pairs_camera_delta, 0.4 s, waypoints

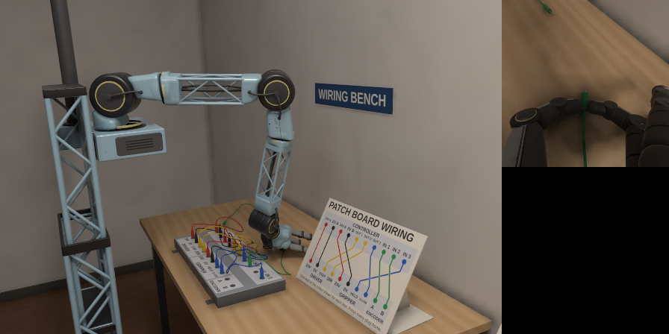R 139 323 1806, 34 48 81, 94 -11 -33, 6, tips 0 -17 157, 30 117 164, 0 12 158, -30 121 160. Base. Camera 765, -5 -97 -24

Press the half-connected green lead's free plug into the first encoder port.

position x=+0 y=-7 z=-1 rotation rx=+0.6 ry=-0.5 rz=+0.0 grip=-6 thumb thumb_x=+0 thumb_y=+11 thumb_z=-5 index index_x=+0 index_y=-12 index_z=+9 middle middle_x=+0 middle_y=-15 middle_z=-8 ring ring_x=+0 ring_y=-9 ring_z=+7 | base forward=+0 left=+0 turn_left=+0.0
